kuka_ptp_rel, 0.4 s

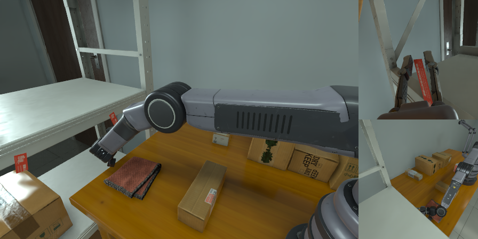R joints -49 90 45 -104 56 126, 575 410 86, 96 -13 -25, 9 98 -15, 20. Camera -54 335 436, 86 -24 -45, -26 -96 1

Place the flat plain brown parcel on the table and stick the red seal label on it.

PTP_REL {A1 0.04, A2 -0.08, A3 0.04, A4 0.08, A5 -0.02, A6 -0.13}
GRIP(0.2)
